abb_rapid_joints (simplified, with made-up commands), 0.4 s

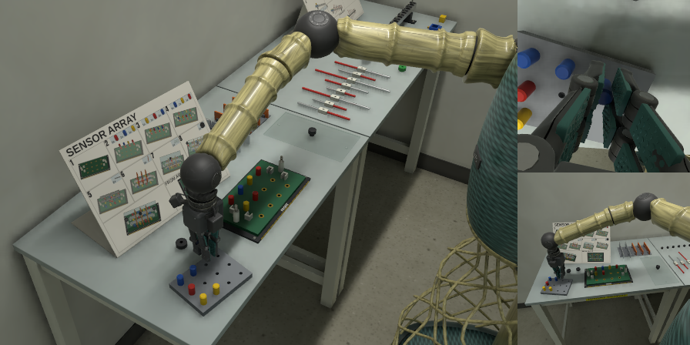R joints 95 6 70 77 99 72 -78, 797 171 71, 0 1 -100, -56 -83 -1, 11. Torso joints 710. Camera 548 1049 1058, 11 -76 -64, -99 -15 1
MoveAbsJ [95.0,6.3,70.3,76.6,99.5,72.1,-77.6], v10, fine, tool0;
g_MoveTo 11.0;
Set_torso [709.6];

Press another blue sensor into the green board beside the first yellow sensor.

MoveAbsJ [98.5,14.3,71.9,86.6,99.6,74.2,-79.3], v300, fine, tool0;
g_MoveTo 0.1;
